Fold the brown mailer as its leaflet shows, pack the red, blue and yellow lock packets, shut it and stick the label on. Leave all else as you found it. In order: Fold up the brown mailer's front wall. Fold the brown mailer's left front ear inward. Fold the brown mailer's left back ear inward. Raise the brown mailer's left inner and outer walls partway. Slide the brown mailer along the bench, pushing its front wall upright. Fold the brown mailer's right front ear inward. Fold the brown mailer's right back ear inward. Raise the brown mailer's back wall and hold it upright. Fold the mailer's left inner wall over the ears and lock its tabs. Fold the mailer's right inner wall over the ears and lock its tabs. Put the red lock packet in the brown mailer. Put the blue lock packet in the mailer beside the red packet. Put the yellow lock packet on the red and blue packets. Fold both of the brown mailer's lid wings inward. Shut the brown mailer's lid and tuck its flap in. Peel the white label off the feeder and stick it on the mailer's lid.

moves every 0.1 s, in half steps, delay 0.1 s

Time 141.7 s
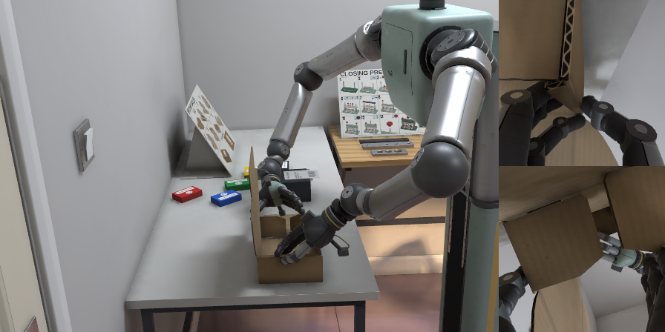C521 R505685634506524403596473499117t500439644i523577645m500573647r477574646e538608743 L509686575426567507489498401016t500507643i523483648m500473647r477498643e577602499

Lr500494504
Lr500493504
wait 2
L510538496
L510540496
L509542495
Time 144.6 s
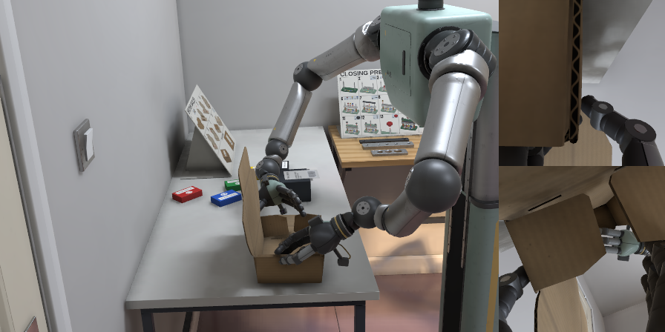C521 R504684634508523403594465499117t500439641i523573647m500573647r477574646e539608743 L509686575415552506490495401016t500507643i523483648m500473647r477496644e577612504

Lr500498501
L502500499
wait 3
L503502500499502493500
R503500500 L503504500498502486500
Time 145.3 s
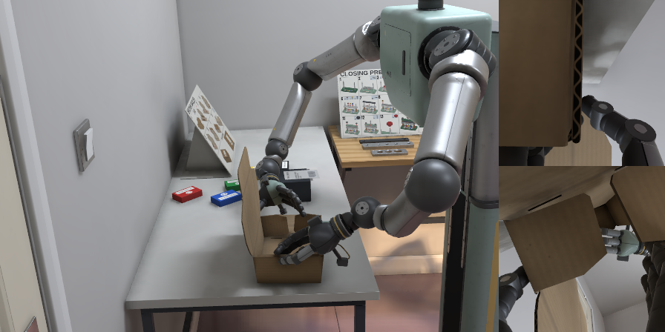C521 R504684634508523403594465499117t500439641i523573647m500573647r477574646e539608743 L509686575415552506490495401016t500507643i523483648m500473647r477496644e577612504

L504504502498500483500
L506508500497500481500
L507512499497500481500r500499501
L509516498497500484500r500497502
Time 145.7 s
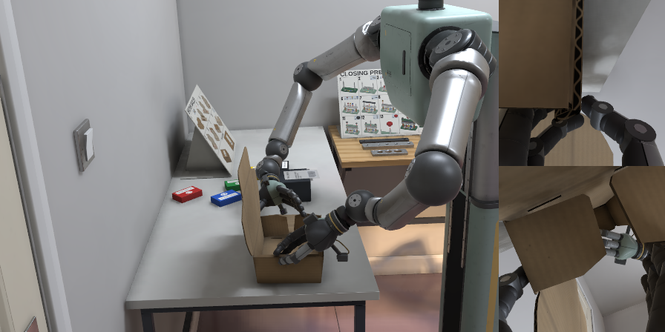C521 R505684634508523403594466499117t500439641i523573647m500573647r477574646e539608743 L509686575421561506489496401016t500507643i523483649m500473647r477497643e576606501

L509520498497502484500r500496503
L509522498497502487500i500509497
L510522496496500490500i500510497
hold
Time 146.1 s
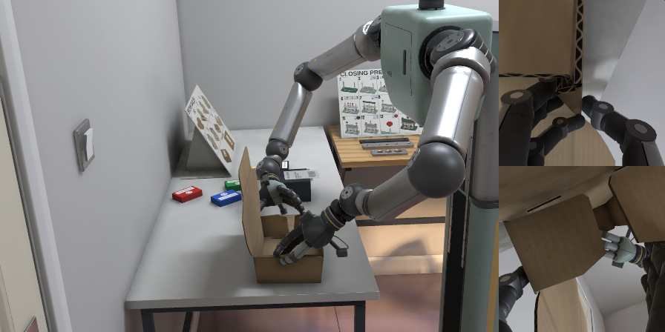C521 R505684635508523403594466499117t500439641i523573647m500573647r477574646e539608743 L509686575426567506489496401016t500507643i523483649m500473647r477498642e576602500

hold
R502498499 L510528496
R504498499 L510530496
R506500498 L510534496
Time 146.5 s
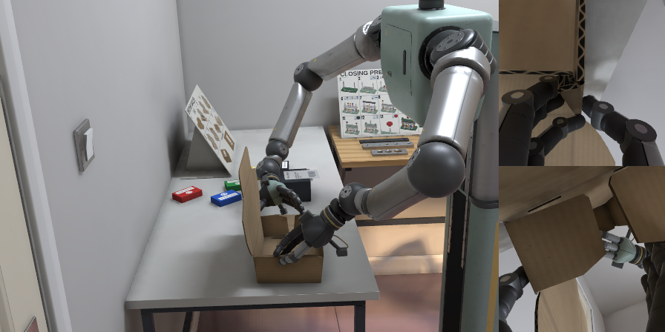C521 R505684635508523403594466499117t500439641i523573647m500573647r477574646e539608743 L509686575427568506489497401016t500508643i523484649m500473647r477498642e576602500

R506500498t500500499 L512536495
L512536495
Rt500501499 Lr500496504
Rt500501499 Lr500495504
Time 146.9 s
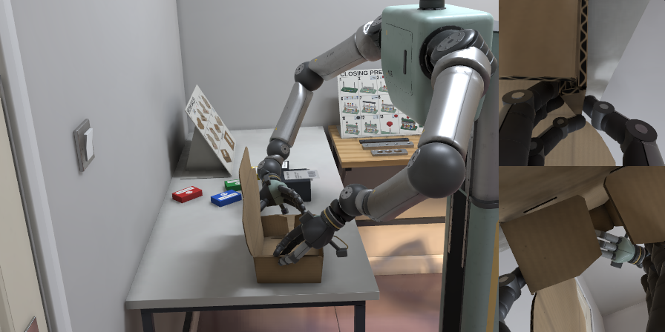C521 R506684635508523403594466499119t500436641i523573647m500573647r477574646e539608743 L509686575426567506489497401017t500508643i523484649m500473647r477499642e576603500

Rt500500498
hold
L512538495r500494504
L512542495
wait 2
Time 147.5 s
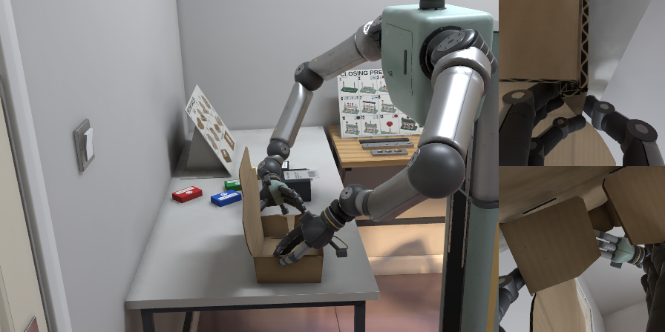C521 R506684635508523403594466499120t500435638i523573647m500573647r477574646e539608743 L508686575426567506489497401017t500508643i523485648m500473647r477499641e576603500

hold
R508492491501508504500t500499503i500495500m500495500r500494501 L513526494t500494497i500507498r500497503e494496500
R515486487501514507500t500491507i500499499m500498499r500497500 L513510494496500490500t500497499i500503499r500499501
R513488491t500487506i500503499m500502499r500501500 L511492501501496489500t500501500i500501500r500500499
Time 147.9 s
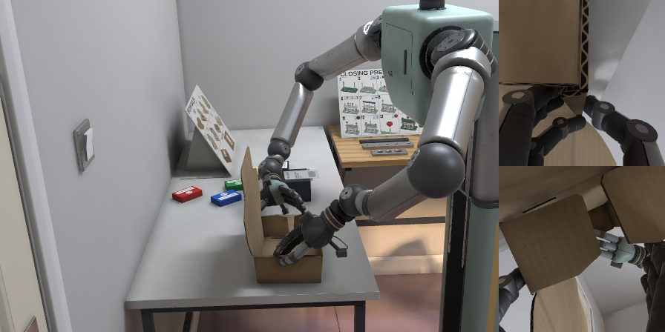C521 R506684634505523403594467497119t500435639i523571647m500572647r477573647e540608744 L508686575426567506489497401017t500508643i523485648m500473647r477499641e576602500

R509492498499504498500t500494506 L509476511506492489500i500500499m500499500r500499500
R504494505t500498501i500503500m500503500 L502470514507494486500t500501500i500500499m500498500
R503496513502500499500 L502480509501500480500t500501500r500498501
R500498516 L503484500498500480500t500503500i500497500m500497500r500497501
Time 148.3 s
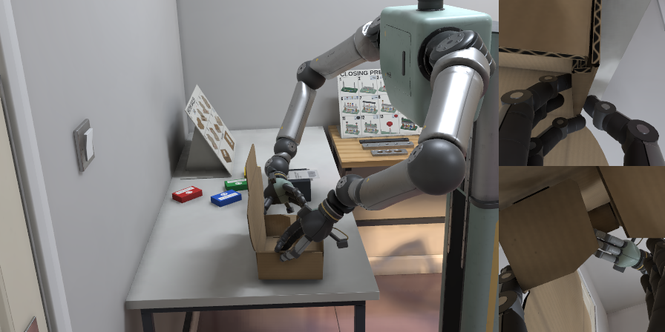C521 R508682633501523403594467493126t500424645i523574646m500574646r477574646e542608747 L509683577432573505493500400019t500510644i523484648m500473647r477498641e576599498

R499500517 L505488496497500479500t500510501i500493500m500494500r500488503e468484509
R500500516500498500500 L505488496497500479500t500514501i500491499m500491500r500482504e454484517
R502498514 L502488496497498479500t500516501i500490499m500489500r500480504e446484523
R500496518506498498500 L503486500498500470500t500516501i500490499m500488500r500481503e430470532
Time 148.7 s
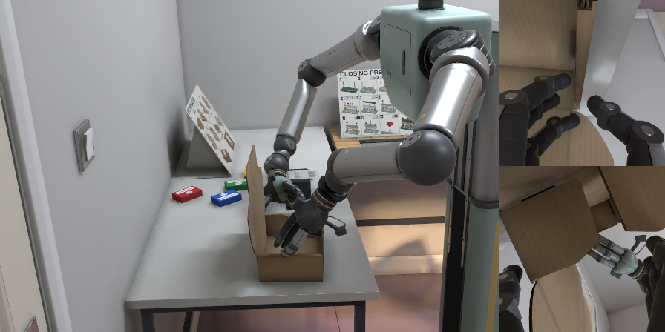C521 R507682637501524403594467493126t500425645i523574646m500574646r477574646e543606748 L510680577443582505492500400032t500517644i523478648m500467647r477489643e571595499

R500496524512496495500 L503480500497500457500t500515500i500489499m500488500r500483502e415454540
R501496528516494494500 L503474497495498446500t500514500i500489500m500488500r500485501e410444549
R501494531520492493500 L505472496493498437500t500513500i500489500m500488500r500486500e410432558
R501494531522490492500 L504472499493500434500t500513500i500489500m500488500r500487500e415426564
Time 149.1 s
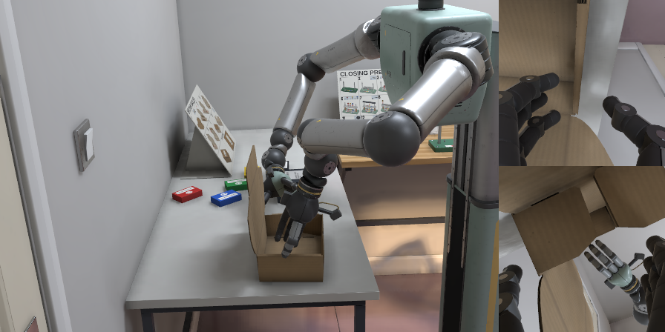C521 R507682641505531405593465493126t500425645i523574647m500574646r477574646e542601751 L511676576469595503493501400063t500534645i523466647m500453647r477467647e555587507

R502496520516492494500 L504478502496500456500t500513500i500488500m500489500r500488500e443444547
L504490502500500482500t500513500i500488500m500489500r500488500
Lt500513500i500488500m500489500r500488500
Lt500513500i500488500m500490500r500488500
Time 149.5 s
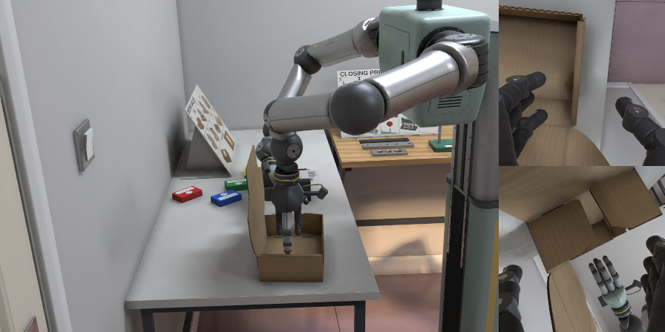C521 R507681646511540409592461494126t500424645i523574647m500574646r477574646e540596752 L512672576500600500493500400091t500548645i523452647m500439647r477452647e544576515

L502500499500500500500t500510500m500493500r500491500
L500500500
Lm500500499
L500500500m500502500
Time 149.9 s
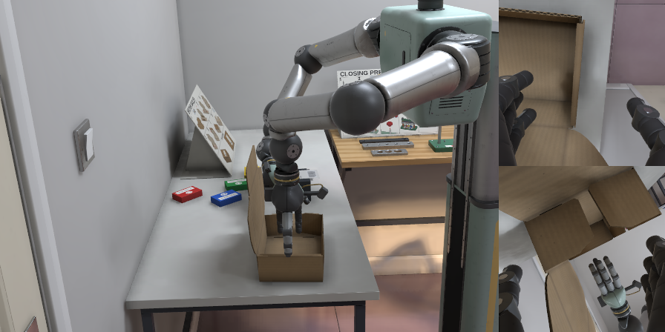C521 R507681646511540409592461494126t500424645i523574647m500574646r477574646e540596752 L512672576500600500493500400114t500560645i523441647m500428647r477441647e544576515

Lm500503500
L503500500
Lm500503500
Lm500503500
R504490507510498499500 L503498503500512500500m500503500e494486505
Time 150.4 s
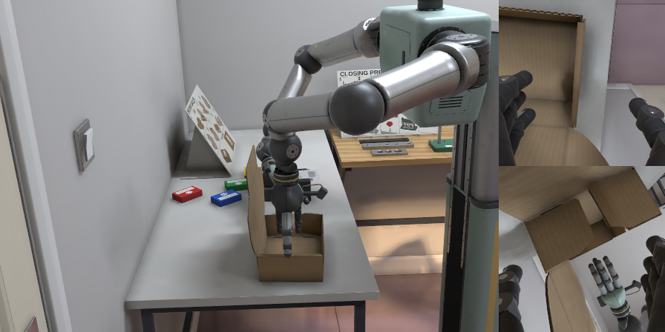C521 R507681646511540409592461494126t500424645i523574647m500574646r477574646e540596752 L511673576500600500493500400112t500562645i523441647m500432647r477440647e544576516

R510472526534490497500 L502498511501538502500m500502500e486474515
R508464546553492494500 L503496519501560502500m500502500e485476516
R496478556559506494500 L504496520501566502500m500503500
R485494561557520495500 L506496519501568502500
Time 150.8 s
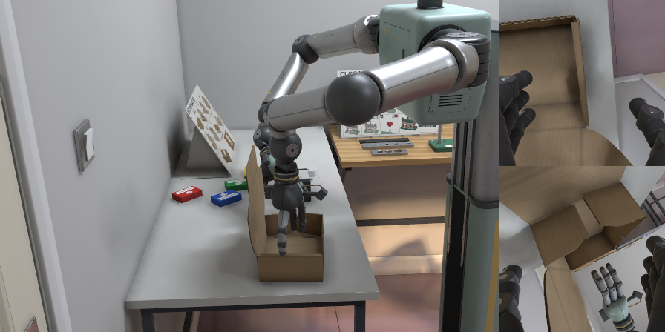C521 R508677651515558420591461489126t500424645i523574647m500574646r477574646e539585754 L511672579500600501468501405108t500562645i523441647m500435647r477440647e542571517

R475502562554530498500 L503492521503568503500m500503500
R471510560551534501500 L504496520503566500500
R466510559552536502500e478476484 L503496519503566500500
R466510559552536502500e461472468 L503496519501566502500
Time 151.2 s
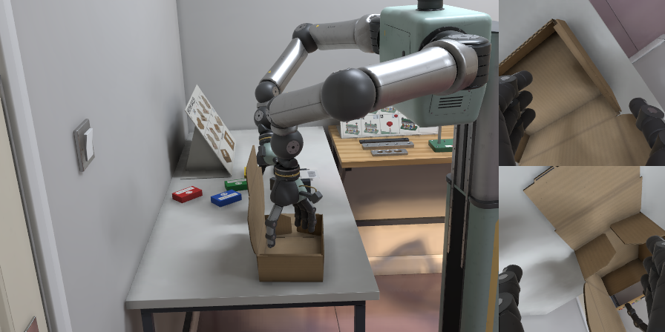C521 R503678666503585447585470456126t500424645i523574647m500574646r477574646e539578756 L512671583499600503426501433105t500562645i523441647m500439647r477440647e540570520

R468512557551536501500e454476460 L503496519501566502500
R467512556551538501500 L504496520501568502500e486486515
R467512556552536502500 L503498519501566502500e488488516
R468512552547532502500 L503512516501556502500e489506515
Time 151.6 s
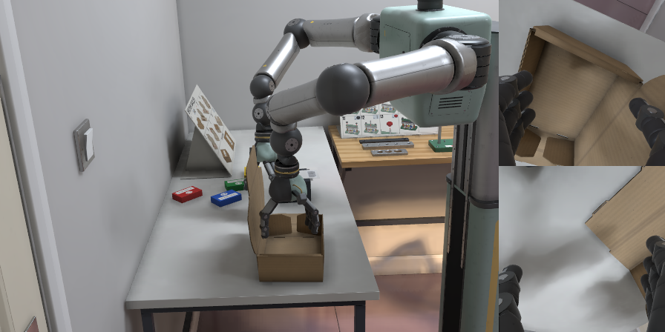C521 R495681679493598483568492427126t500424645i523574647m500574646r477574646e531573749 L512671588500600504403501478105t500562645i523441647m500439647r477440647e538568523

R476510540537526502500 L504536510501536502500e492530512
R487504525525518502500 L504542505501518502500
R496502511 L503524500
L503504500
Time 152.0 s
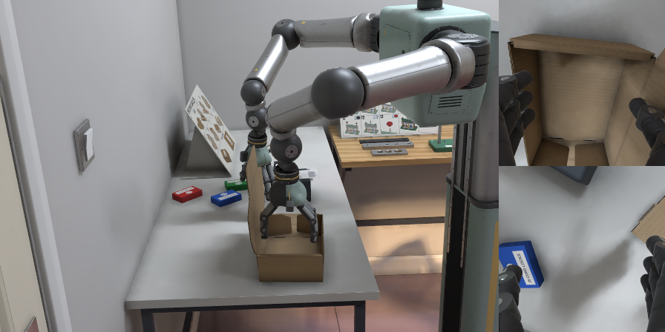C521 R489683689491599512553515416126t500424645i523574647m500574646r477574646e522572737 L513677590500600505400500507105t500562645i523441647m500439647r477440647e536571525

hold
hold
R502498499
hold
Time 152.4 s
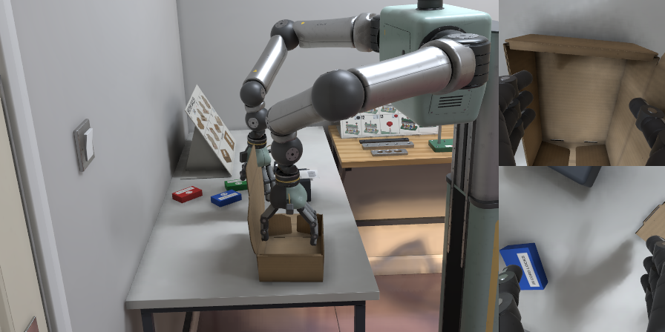C521 R490683690491599513552516416126t500424645i523574647m500574646r477574646e521572736 L513677590500600505400500507105t500562645i523441647m500439647r477440647e536572525

L503498497
R503498497
hold
hold
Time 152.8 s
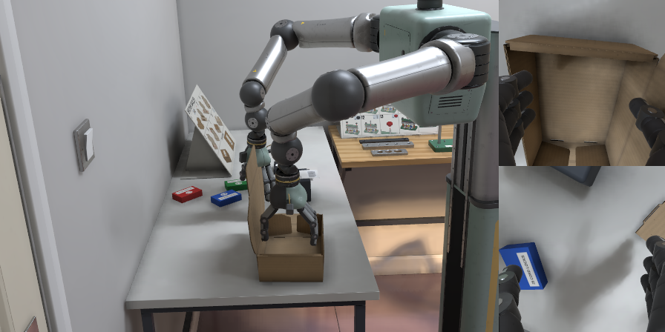C521 R489683689491599513552516416126t500424645i523574647m500574646r477574646e521572736 L513677590500600505400500507105t500562645i523441647m500439647r477440647e536572525

hold
L504518502t500504500i500495500m500497500r500496500
L505538503t500508500i500492500m500493500r500492500
L507552505500502500500t500508500i500491500m500492500r500492500
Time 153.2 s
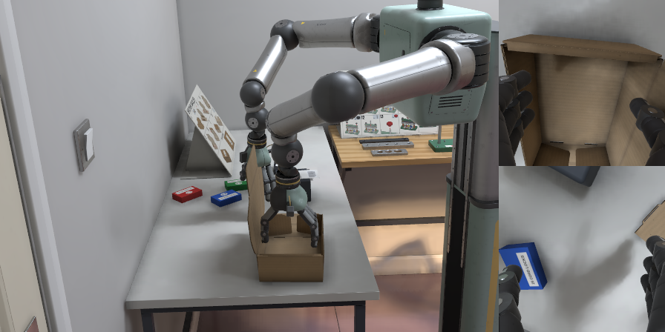C521 R489683689491599513552516416126t500424645i523574647m500574646r477574646e521572736 L513680590500600505400500507108t500564645i523438647m500438647r477438647e536573525

L505560506
L507564505
L507558505
L505542503500502500500
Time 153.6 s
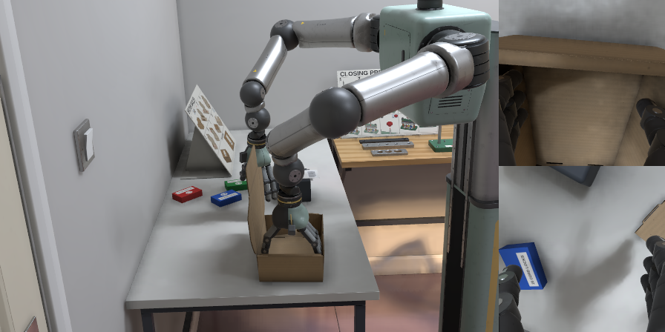C521 R489683689491599513552516416126t500424645i523574647m500574646r477574646e521572736 L514693592501600505400500508122t500570645i523431647m500431647r477431647e535581528

L503522500
L503514500
L502512499
L502508499500498500500i500500499m500500499
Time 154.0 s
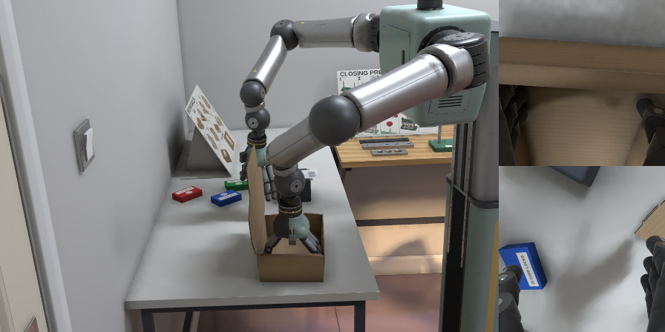C521 R489683689491599513552516416126t500424645i523574647m500574646r477574646e521572736 L514699592501600505400500509121t500570645i523431647m500431647r477431647e535585530

L502504496500494500500t500501499
L500504494501490502500t500502499
L499502493501488502500
L499502490501486502500i500501500
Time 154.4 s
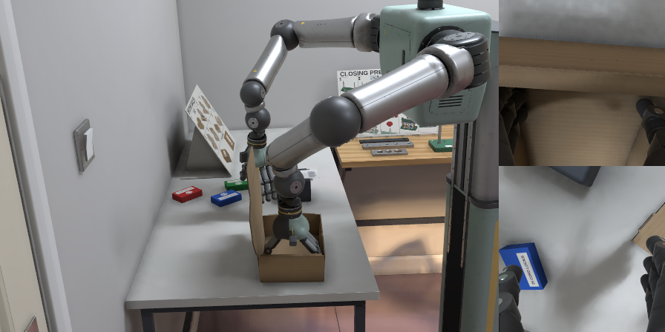C521 R489683689491599513552516416126t500424645i523574647m500574646r477574646e521572736 L514699592501600505400500505120t500570645i523430646m500431646r477431647e535586530

L498502489501482502500
L498502489500480500500t500503499e503500495
L499502490500482500500i500501501e502500496
L499502490501484502500e503502495
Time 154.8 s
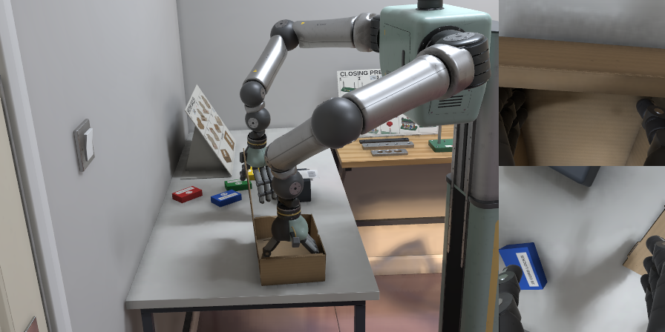C521 R489683689491599513552516416126t500424645i523574647m500574646r477574646e521572736 L513699590500600505400501493121t500570645i523431646m500431646r477431647e536586528

L499502490501486502500
L500502494500488503500
L502502496500492503500
Lm500499501
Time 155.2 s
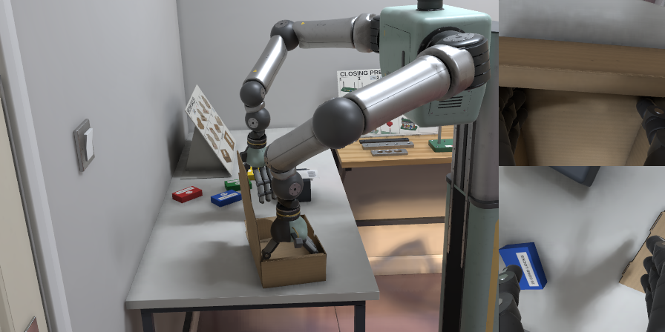C521 R489683689491599513552516416126t500424645i523574647m500574646r477574646e521572736 L512699588500600505401501484121t500570645i523431647m500431646r477431647e537586527

hold
Lt500503499
hold
R505500496500504500500 L502504499t500504499m500499499
R526508478497518497500 L502508499
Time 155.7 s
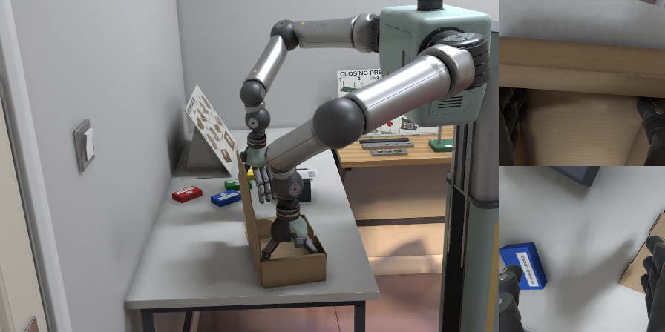C521 R489683689491599513552516416126t500424645i523574647m500574646r477574646e521572736 L512699588500600505401501484121t500570645i523431647m500431647r477431647e537586527

R547516456495536497500 L502512499
R562524437493548498500 L502516499
R567528422492550497500 L502520499
R554530404495534497500 L503520500501498502500
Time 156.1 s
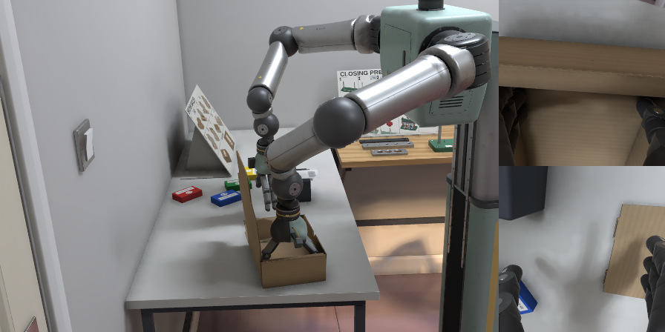C521 R500687679497599510527511404126t500424645i523574647m500574646r477574646e519577733 L512699588500600505401501484121t500570645i523431646m500431647r477431647e537586528

R535528395497514500500 Lt500505499
R520518408497504500500e474524422 L503520497
R513508427496500498500e482510444
R510506438496500498500
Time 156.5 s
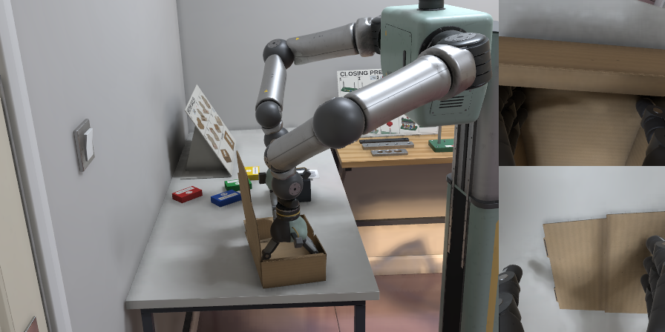C521 R507692659498600508516508402126t500424645i523574647m500574646r477574647e514585718 L512699588500600504401500484121t500569646i523430646m500431647r477431647e536586528

R511506440496500498500 Lt500506498
R514502440
R519500443497500500500 Lm500501500
R521500457i500502499 Lt500507497
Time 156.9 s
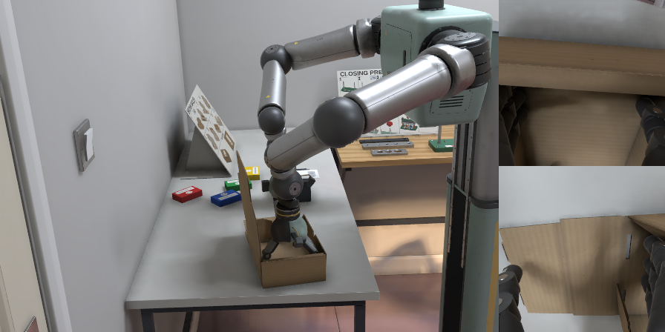C521 R510693646499600506516506402126t500424645i523572647m500574646r477574647e512587707 L512699588500600504401500484121t500569646i523431646m500431647r477431647e536586528

R520500474i500503499 Li500502501
R515498490
R503498500
R489496515i500503499 Lt500507497
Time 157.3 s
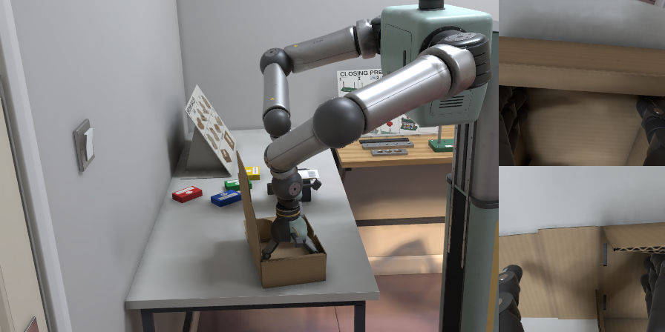C521 R513693641499600505516505401126t500425645i523573647m500574646r477574647e511589702 L512699588500600504401501484121t500570645i523431646m500431647r477431647e536586528

R477492534
R473488566503498500500e505476554
R475486593504496502500e511470570
R471488603505490503500i500499500
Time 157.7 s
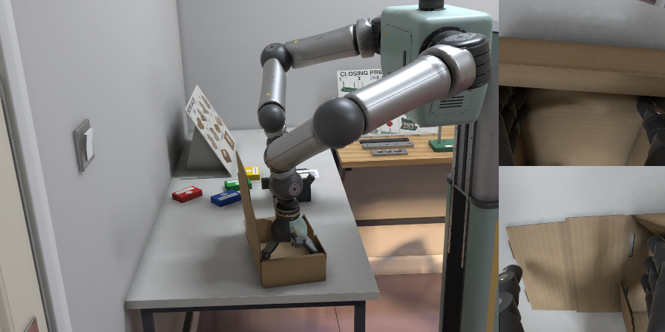C521 R509692651499600506517506402126t500425645i523575646m500574646r477574647e512586709 L512699588500600504401501484121t500570645i523431646m500431647r477431647e536586528

R461488604507480502500 Lt500507498
R454488596508472501500 Li500502502
R449488593508468503500
R449490593508466503500e522472552
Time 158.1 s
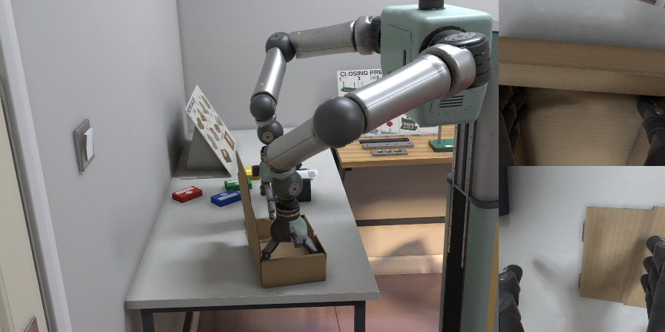C521 R500689673496599511533511406126t500425645i523574646m500574646r477574647e516580725 L512699588500600504401501484121t500570645i523431647m500431647r477431647e536586528

R450494592508468503500e521474545
R463506570507476502500 Lt500508497i500501501
R477518547504486502500
R490514522 Li500501500
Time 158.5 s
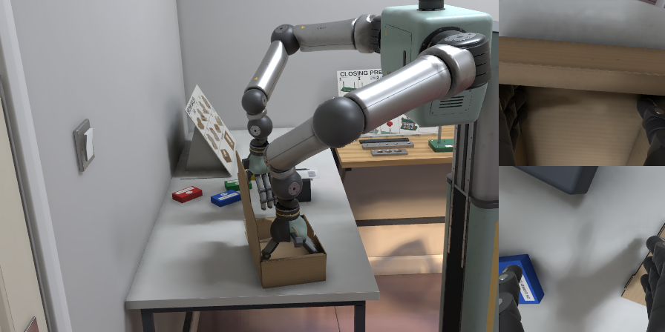C521 R491689691492599514551517415126t500425645i523574646m500574646r477574647e521576735 L512699588501600504401501484121t500570645i523431647m500431647r477431647e536586528

R498504504
hold
Lm500499500
R502502499
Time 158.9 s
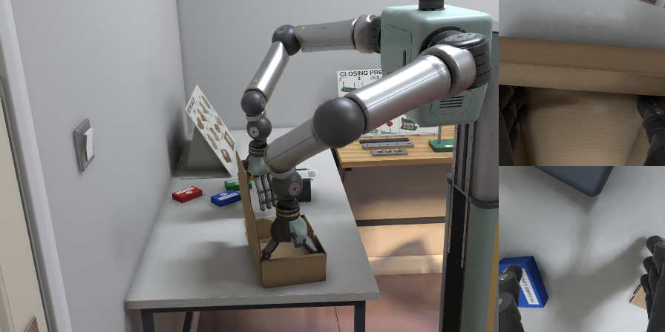C521 R490691693491599515552517416126t500425645i523574646m500574646r477574647e522576736 L512699588500600504401501484121t500570645i523431647m500432647r477431647e536586528

R500514500
R500526500
R500528500
R500520497
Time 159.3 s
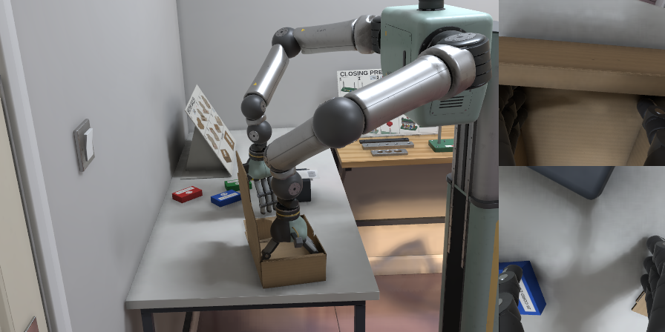C521 R490695693491599515552517416126t500425645i523574646m500574646r477574647e521578736 L512699588500600504401501484121t500570645i523431647m500431647r477431647e536586528

R502510490
R503502482
R503502479
R503502479 Li500500501
